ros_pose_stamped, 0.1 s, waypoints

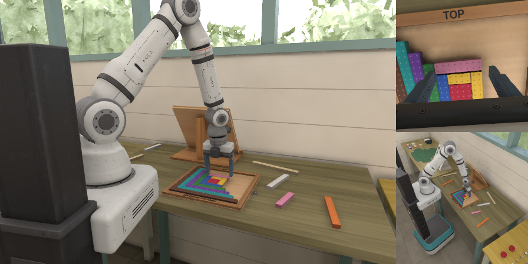R 416 -265 46, 12 -2 -99, -22 -98 0, 86. Base. Camera -539 -412 440, 94 23 -24, 23 -97 -2
pose: {position: {x: 0.4156, y: -0.2654, z: 0.0458}, orientation: {x: 0.992, y: -0.108, z: 0.060, w: 0.005}}
gripper: {position: 0.0863}
base: {forward: 0.0000, left: 0.0000, turn_left: 0.000}

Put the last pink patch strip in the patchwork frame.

pose: {position: {x: 0.3842, y: -0.3283, z: 0.0674}, orientation: {x: 0.989, y: -0.142, z: 0.044, w: 0.004}}
gripper: {position: 0.0349}
base: {forward: 0.0002, left: 0.0000, turn_left: 0.000}
